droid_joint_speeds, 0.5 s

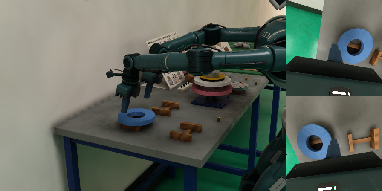R joints 91 -3 -101 52 -96 75 70, 604 33 109, 27 -3 -96, -22 -98 -3, 0. L joints 92 31 -102 62 -86 67 19, 643 226 109, 24 -8 -97, -21 -98 3, 0. Torso joints 420. Base. Camera 163 1522 620, 28 -91 -31, -96 -29 -3

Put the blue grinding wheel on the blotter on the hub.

[0.00, -0.01, 0.00, 0.00, 0.00, 0.00, 0.01, 1.00, 0.00, 0.01, 0.00, 0.01, 0.00, 0.00, 0.00, 0.99, 0.000, 0.002, -0.003, -0.008]
